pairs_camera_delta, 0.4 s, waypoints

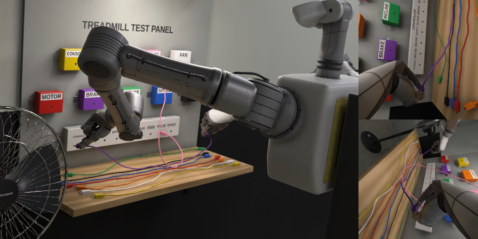R 105 52 1982, -39 52 76, -89 0 -46, 1, tips 17 38 133, 20 61 135, 7 49 68, -11 46 60. L -310 78 1653, -75 66 4, 21 30 -93, 0, tips 17 -40 133, 18 -63 135, 7 -49 67, -12 -46 60. Base. Camera 588, 10 -97 -21

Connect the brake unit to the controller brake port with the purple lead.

R: position x=-42 y=-14 z=-91 rotation rx=+0.5 ry=-7.9 rz=-1.9 grip=-1 thumb thumb_x=+3 thumb_y=+15 thumb_z=-5 index index_x=+1 index_y=-17 index_z=-7 middle middle_x=+0 middle_y=+0 middle_z=+0 ring ring_x=+0 ring_y=+0 ring_z=+0 | L: position x=+39 y=-44 z=+7 rotation rx=+0.3 ry=+21.2 rz=+4.0 thumb thumb_x=+4 thumb_y=-26 thumb_z=-11 index index_x=+4 index_y=+26 index_z=-13 middle middle_x=+0 middle_y=+1 middle_z=+1 | base forward=+0 left=+0 turn_left=+0.0
